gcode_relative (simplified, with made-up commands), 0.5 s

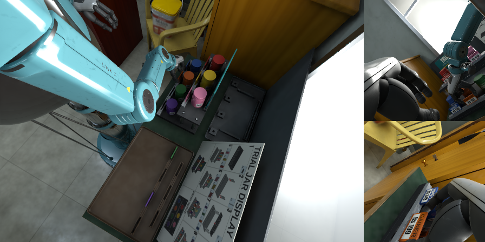R 417 -113 915, 15 -30 -94, 90 44 0, 33, tips 16 13 124, 15 78 125, 6 44 66. L 246 141 1080, 42 -52 -75, -48 57 -67, 22, tips 15 -28 125, 21 -65 125, 4 -65 126. Base. Camera 85 -481 1578, 27 24 -93, 79 -61 7

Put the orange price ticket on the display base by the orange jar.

T1 G91 G1 X0.0 Y0.0 Z0.0 A0.0 B0.0 C0.0 S37.5
T1 M100 (thumb) -0.1 -9.2 0.5
T1 M100 (index) -0.8 8.9 1.2
